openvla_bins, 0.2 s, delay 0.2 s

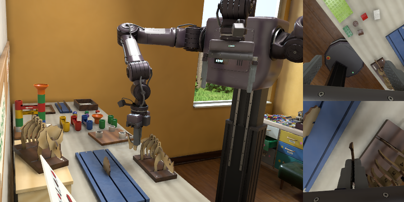R -58 164 1069, -7 98 21, 44 -15 89, 3. L 204 -42 731, -6 97 21, -97 -11 22, 110. Camera 512, 7 -97 -21

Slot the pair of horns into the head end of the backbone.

150 125 118 130 99 122 0 128 128 128 128 128 128 255
